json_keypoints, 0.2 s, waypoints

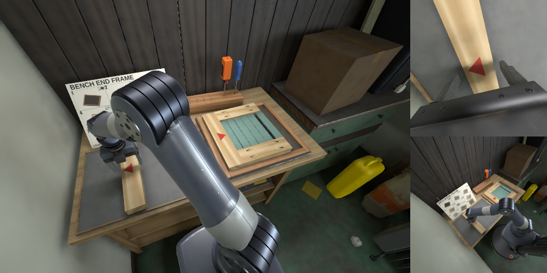R 477 284 76, 0 0 -100, 3 -100 0, 87. Base. Head -20 49. Camera 15 127 680, 62 -23 -75, -35 -94 0
{"arm": {"points": [477.5, 284.5, 195.8, 476.1, 337.9, 75.7, 478.8, 230.7, 75.9]}, "base": [0.0, 0.0, 0.000], "head": [-0.354, 0.850]}

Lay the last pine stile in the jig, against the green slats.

{"arm": {"points": [477.4, 283.6, 189.0, 476.0, 337.0, 69.0, 478.7, 229.8, 69.1]}, "base": [0.0, 0.1, 0.000], "head": [-0.352, 0.848]}
